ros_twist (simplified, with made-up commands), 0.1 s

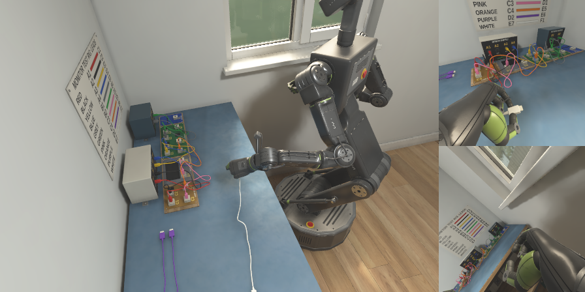R 277 -83 130, 0 100 -9, 100 0 -1, 9, tips 18 30 106, 18 64 108, 7 44 74, -10 40 66, -21 39 60. L 167 539 57, 40 -35 -85, -66 -76 0, 4, tips 18 -33 106, 19 -59 109, 6 -45 63, -10 -43 56, -22 -42 51. Base. Camera -395 1148 898, 56 -52 -65, -73 -68 -9

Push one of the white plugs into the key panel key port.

right_twist: {linear: {x: 0.000, y: 0.000, z: 0.000}, angular: {x: 0.00, y: 0.00, z: 0.00}}
right_gripper: {position: 0.009}
right_thumb: {thumb_x: 0.000, thumb_y: 0.000, thumb_z: 0.000}
right_index: {index_x: 0.000, index_y: 0.000, index_z: 0.000}
right_middle: {middle_x: 0.000, middle_y: 0.000, middle_z: 0.000}
right_ring: {ring_x: 0.000, ring_y: 0.000, ring_z: 0.000}
right_little: {little_x: 0.000, little_y: 0.000, little_z: 0.000}
left_twist: {linear: {x: 0.171, y: -0.194, z: 0.034}, angular: {x: 0.00, y: 0.00, z: 0.00}}
left_gripper: {position: 0.000}
left_thumb: {thumb_x: 0.000, thumb_y: -0.020, thumb_z: -0.009}
left_index: {index_x: 0.000, index_y: 0.010, index_z: -0.010}
left_middle: {middle_x: 0.000, middle_y: 0.000, middle_z: 0.000}
left_ring: {ring_x: 0.000, ring_y: 0.000, ring_z: 0.000}
left_little: {little_x: 0.000, little_y: 0.000, little_z: 0.000}
cmd_vel: {linear: {x: 0.000, y: 0.000}, angular: {z: 0.00}}
